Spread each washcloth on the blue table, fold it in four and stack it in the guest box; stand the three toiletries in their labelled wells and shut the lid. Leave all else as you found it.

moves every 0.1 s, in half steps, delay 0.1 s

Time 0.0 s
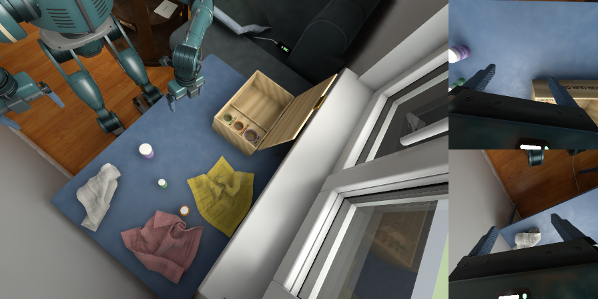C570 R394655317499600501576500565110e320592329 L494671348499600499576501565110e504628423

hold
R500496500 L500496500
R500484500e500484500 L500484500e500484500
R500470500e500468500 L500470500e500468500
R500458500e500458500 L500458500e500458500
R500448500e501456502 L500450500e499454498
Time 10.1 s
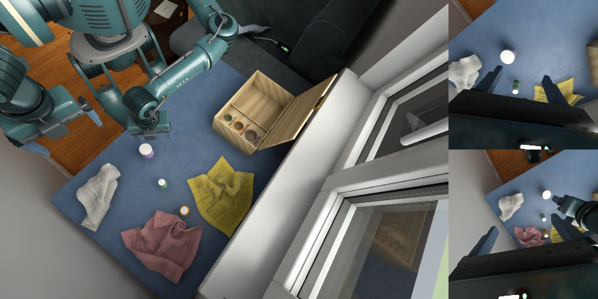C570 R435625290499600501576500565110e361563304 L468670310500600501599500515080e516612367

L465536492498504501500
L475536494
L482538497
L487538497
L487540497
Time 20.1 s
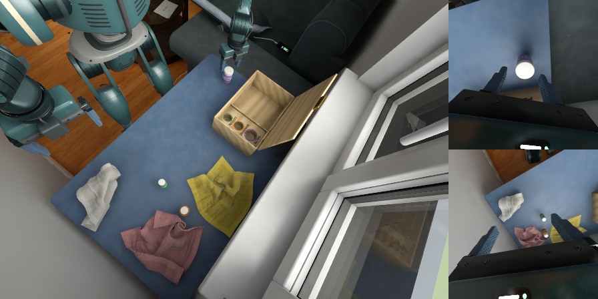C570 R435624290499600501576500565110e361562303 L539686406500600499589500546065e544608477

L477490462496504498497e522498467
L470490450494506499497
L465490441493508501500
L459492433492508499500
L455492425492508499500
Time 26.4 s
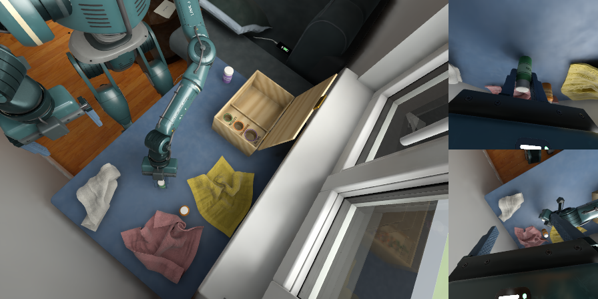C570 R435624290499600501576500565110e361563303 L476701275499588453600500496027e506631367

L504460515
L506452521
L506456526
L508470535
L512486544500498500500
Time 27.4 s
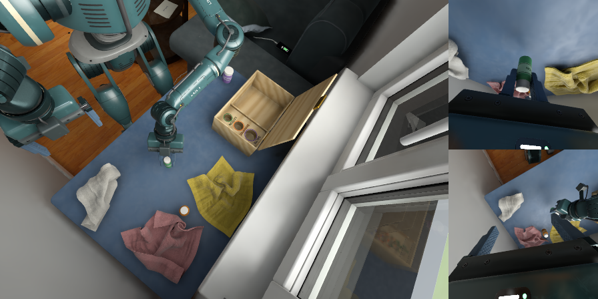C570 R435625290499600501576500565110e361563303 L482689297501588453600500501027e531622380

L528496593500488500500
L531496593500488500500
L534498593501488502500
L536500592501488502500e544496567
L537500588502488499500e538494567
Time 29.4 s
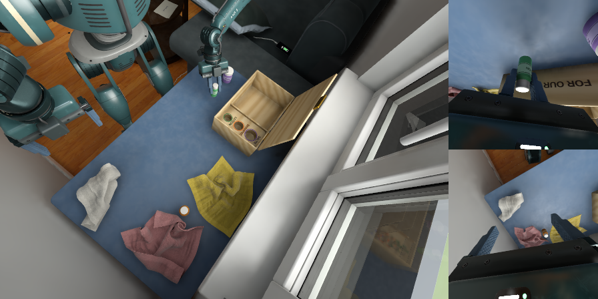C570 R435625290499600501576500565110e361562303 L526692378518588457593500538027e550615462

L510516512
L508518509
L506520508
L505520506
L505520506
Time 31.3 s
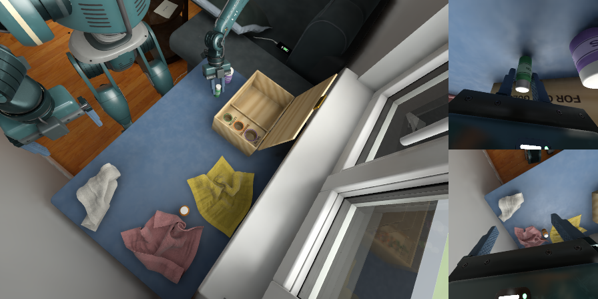C570 R435624290499600501576500565110e361562303 L529701382518588457592500539037e549616464

hold
hold
L498498501
L497488505
L496476511
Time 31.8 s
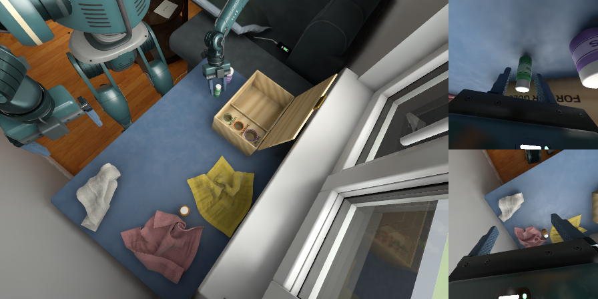C570 R435625290499600501576500565110e361562303 L529700382518588457592500539050e549616465

L494462518
L491452520
L493448516
L496460511
L499480506
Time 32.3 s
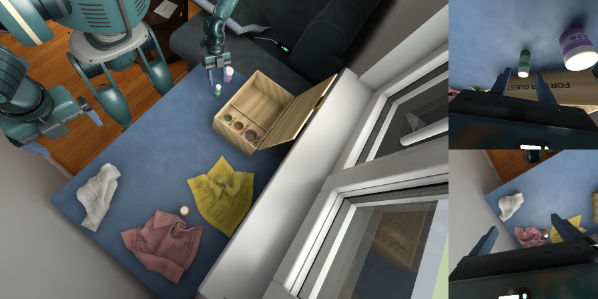C570 R435624290499600501576500565110e361562303 L527689387518588457592500539050e545611474

hold
hold
hold
L501488489506506501500
L502476478510512500497
L504464466513516497500e525488457
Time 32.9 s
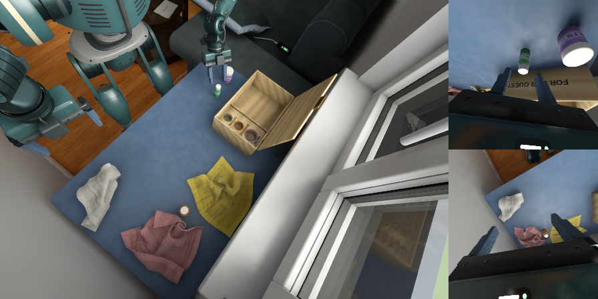C570 R435624291499600501576500565110e361562303 L527686385517589458593499536049e546611472

L503458459516518497500
L503456456516518497500
L500460456516520497497
L496464454516522500500
L491468451516524500496
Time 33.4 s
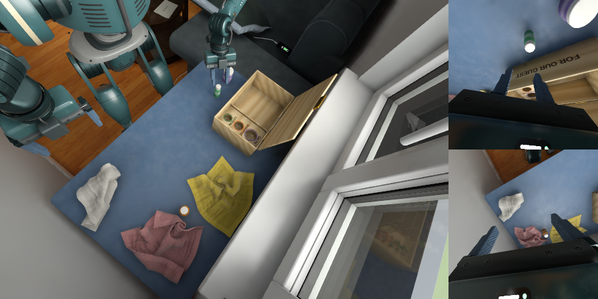C570 R435624290499600501576500565110e361562303 L527675374513594469598493519044e553606455

L487470449518526501500
L486472447518528501500
L485472446518528501500
L485476450518528501497
L487480459516526500500e497476433
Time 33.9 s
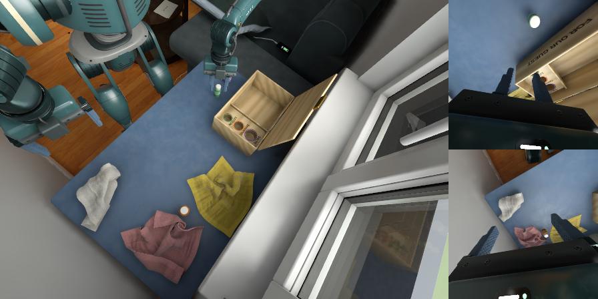C570 R435624290499600501576500565110e361562303 L523667360506598483599493492037e556601433

L491484469514522502500
L495490484508512501500
hold
hold
hold
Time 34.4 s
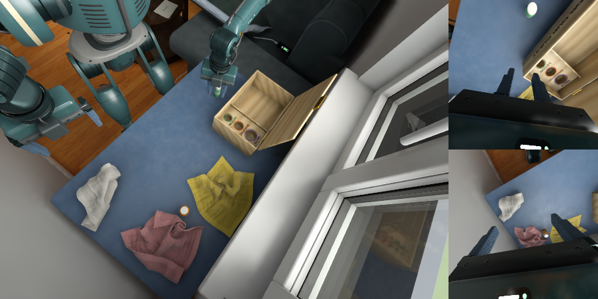C570 R435624290499600501576500565110e361563304 L522664355504599491598494479037e555598426

hold
B499502500
B497509500
B495517500
B494522500
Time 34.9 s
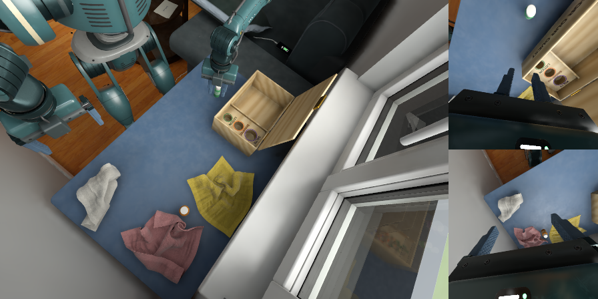C570 R437625293500600501576500565110e363563307 L523665358504599491598494479037e557598429

B494521500
L499500498 B496514500
hold
hold
hold
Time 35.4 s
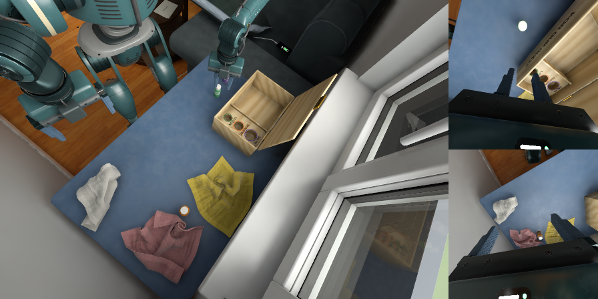C570 R440625299499600501576500565110e367563312 L527665363504599490598494479037e561598434

hold
hold
hold
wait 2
R503500503503504497500
R505502506507508492500
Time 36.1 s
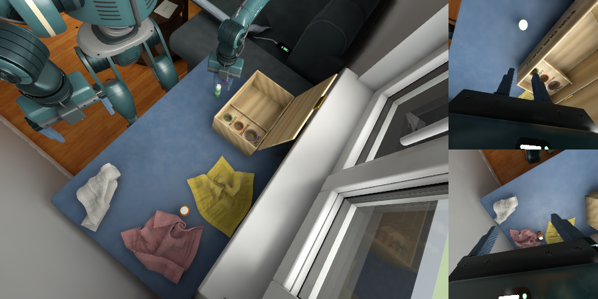C570 R440624299500600501576500564110e366563312 L527665363504599490598494479037e561598434

R510502512512516486500e485506504
R513502520518524481500e478506508
R520498525524532476500e472514507
R527494527530540471500e467520506
R535486528538548464500e462526507
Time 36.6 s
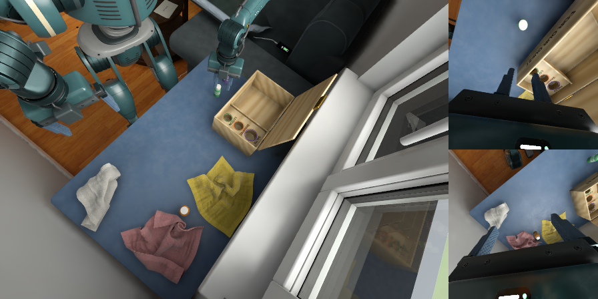C570 R444625303518597514587477545110e360566313 L527665363504599490598494479037e561598434

R541476529545556461500e458532508
R547464526554562459500e458538508
R552450517566566457500e455546508
R552438504577570456500e457554507
R548426490590572456500e457560507
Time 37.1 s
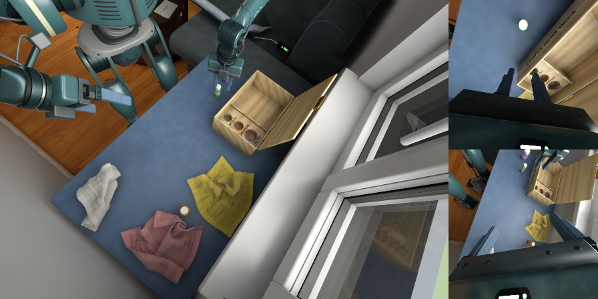C570 R457615309565568533576441473110e348577315 L527665363504599490598494479037e561598434

R541418472601572457500e463566504
R532420454613570458500e467574504
R521430434624564459500e474580500
R513446420634558462500
R507474413642552465500
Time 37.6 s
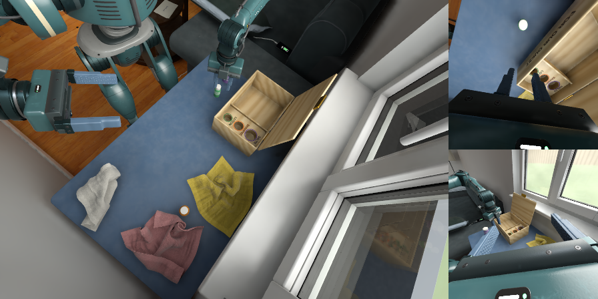C570 R465595298599506515515498401110e341596316 L527665363504599490598494479037e561598434

R506508415650544469500
R514542427655534475500
R524576450655526483500
R535598480651518489500
R538616503636516500500
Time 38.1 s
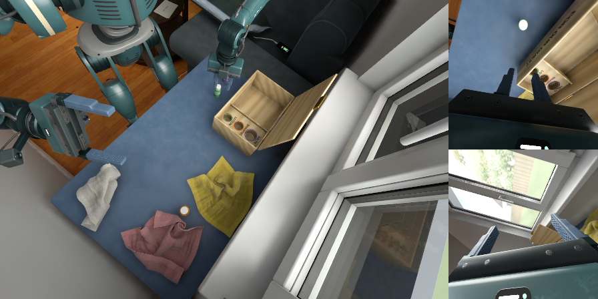C570 R470605280596495472499598481110e346619312 L527665363504599490598494479037e561598434

R533614509607518512500e543558480
R523608510580520520500e543546483
R516600510566522524500e541542485
R509594518560522526500
R506588526554520529500
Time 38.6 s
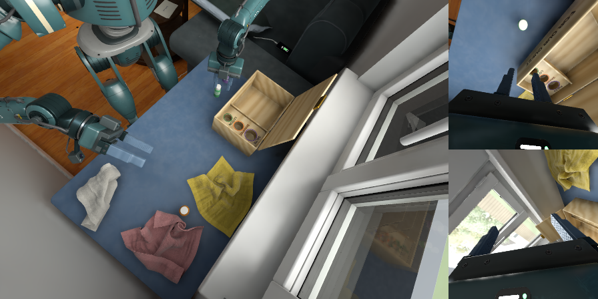C570 R477634283587535466493577563110e357633308 L527665363504599490598494479037e561598434

R501578533547518529500
R499570537541516529500
R497562541537516527500
R494554541531514526500
R490544539524512524500
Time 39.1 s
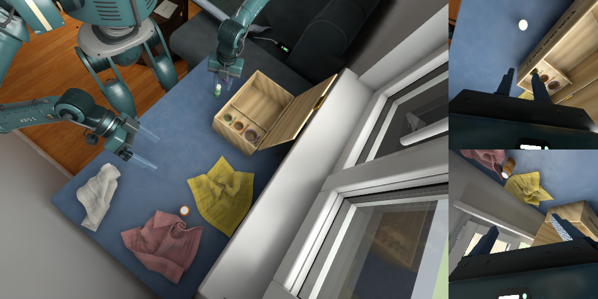C570 R477653293569568474491544590110e369640305 L527665363504599490598494479037e561598434

R489536534520510522500
R489528532518508519500
R491522528514506517500
R494516521510504515500
R494510515506504511500
